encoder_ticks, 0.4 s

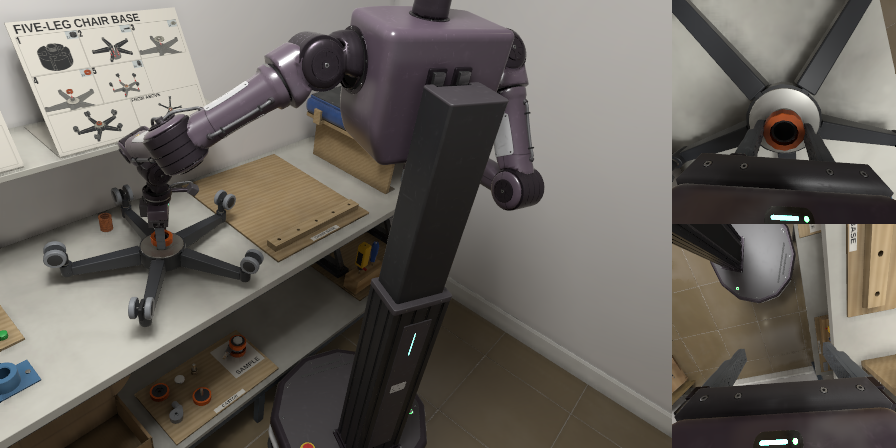R joints -41 1 -4 128 34 -87 45, 240 -243 176, 0 0 -100, 96 26 0, 110. L joints -12 62 -10 80 -63 -23 152, 323 504 107, 0 0 -100, -98 20 0, 54. Torso joints 900. Base. Camera -778 628 961, 70 -41 -58, -42 -90 13
1585,2065,1999,3509,2439,1057,2556,110,1915,2755,1937,2954,1336,1789,3775,54,900,0,0,2048

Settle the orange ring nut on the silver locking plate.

1584,2060,2002,3508,2438,1059,2551,110,1940,2720,1909,2907,1368,1775,3737,44,900,0,0,2048
